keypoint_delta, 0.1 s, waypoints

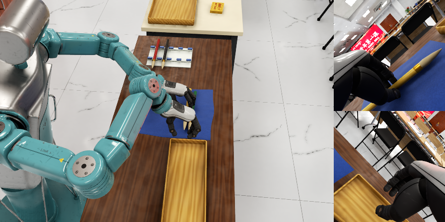R 35 844 794, 0 100 0, 100 0 -2, 31, tips 15 23 124, 21 70 125, 4 70 125. L 62 968 1043, 42 90 -5, -90 43 12, 10, tips 15 -34 125, 22 -59 126, 4 -59 125. Base. Camera 991, -1 69 73, 100 2 0

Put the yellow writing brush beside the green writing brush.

R499500500496499499505499501t500500500i500500500m500500500 L501499500491504501505498499t500505500i500495500m500495500 B500500500
